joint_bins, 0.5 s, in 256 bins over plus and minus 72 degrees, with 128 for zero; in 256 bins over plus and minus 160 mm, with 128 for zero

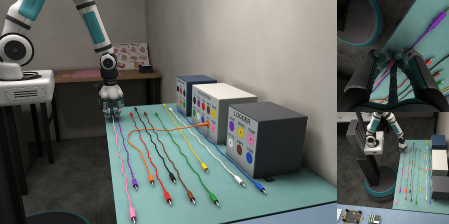R joints -6 23 139 20 18 11, 401 64 22, 1 11 -99, 92 -40 -3, 16, tips 0 -16 145, 18 -6 146, 9 11 146, -9 15 147, -17 -7 146. Torso joints 666. Base. Camera 235 -1131 393, 33 90 -29, 94 -35 -1

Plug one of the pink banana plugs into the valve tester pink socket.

130 122 129 124 132 130 0 128 143 119 107 135 113 115 111 112 141 110 112 149 135 112 128 128 128 128
